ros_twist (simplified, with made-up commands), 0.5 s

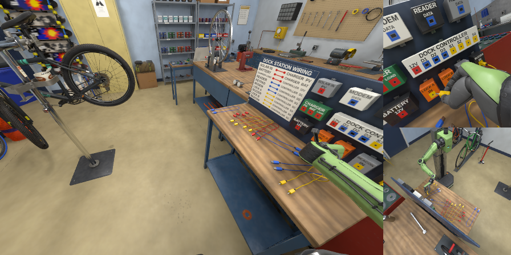R 462 -694 147, 71 -49 -51, -52 -85 9, 1, tips 16 35 123, 16 58 124, 7 45 63, -10 44 56. Base. Head -8 39. Camera 135 -13 602, 76 -11 -63, -15 -99 0

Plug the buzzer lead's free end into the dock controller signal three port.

twist: {linear: {x: -0.030, y: 0.008, z: -0.007}, angular: {x: 0.03, y: 0.00, z: -0.18}}
gripper: {position: 0.000}
thumb: {thumb_x: -0.006, thumb_y: -0.023, thumb_z: 0.018}
index: {index_x: -0.006, index_y: 0.020, index_z: 0.018}
middle: {middle_x: 0.000, middle_y: 0.000, middle_z: -0.002}
ring: {ring_x: 0.000, ring_y: 0.000, ring_z: -0.002}
cmd_vel: {linear: {x: 0.000, y: 0.000}, angular: {z: 0.000}}
head: {pan: 0.00, tilt: 0.00}
